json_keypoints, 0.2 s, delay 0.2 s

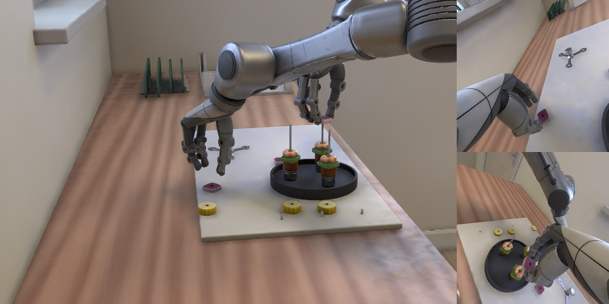R 558 -81 141, 0 1 -100, 87 50 1, 25, tips 15 28 134, 26 69 136, 7 70 135, -11 47 60. L 780 -42 65, 0 0 -100, -66 75 0, 38, tips 14 -24 134, 26 -78 136, 7 -78 136, -11 -44 71. Base. Camera 824 1085 473, -7 -94 -32, -100 8 -3
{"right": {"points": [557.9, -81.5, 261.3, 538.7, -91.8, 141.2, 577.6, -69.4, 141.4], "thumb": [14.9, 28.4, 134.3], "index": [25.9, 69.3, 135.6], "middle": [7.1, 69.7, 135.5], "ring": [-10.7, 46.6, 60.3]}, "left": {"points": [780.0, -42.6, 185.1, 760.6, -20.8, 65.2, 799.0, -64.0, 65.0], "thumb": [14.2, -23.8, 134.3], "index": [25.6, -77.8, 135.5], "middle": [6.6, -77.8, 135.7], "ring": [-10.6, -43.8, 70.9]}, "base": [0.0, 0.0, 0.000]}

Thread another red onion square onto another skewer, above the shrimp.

{"right": {"points": [558.6, -81.2, 218.4, 545.6, -87.9, 98.4, 571.4, -73.1, 98.5], "thumb": [16.9, 43.9, 130.3], "index": [24.9, 62.3, 133.6], "middle": [6.1, 62.8, 132.5], "ring": [-10.7, 46.3, 60.9]}, "left": {"points": [779.9, -44.0, 153.6, 761.5, -21.6, 33.6, 799.1, -66.0, 33.7], "thumb": [14.1, -23.8, 134.5], "index": [25.9, -77.4, 135.4], "middle": [6.5, -77.3, 135.4], "ring": [-10.6, -43.8, 70.7]}}
